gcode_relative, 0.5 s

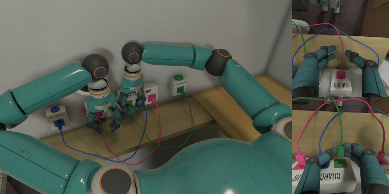R 467 99 94, -2 6 -100, -17 98 7, 12, tips 0 -14 145, 12 15 146, -12 15 146. L 377 211 118, 0 0 -100, -9 100 0, 23, tips 0 21 145, 12 -19 146, -12 -20 146. Base. Camera -145 229 641, 75 -23 -62, -30 -95 -1

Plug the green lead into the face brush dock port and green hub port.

T1 G91 G1 X10.8 Y1.2 Z1.5 A-2.0 B-0.9 C0.9 S0.0
T2 G91 G1 X0.0 Y0.0 Z0.0 A0.0 B0.0 C0.0 S22.8
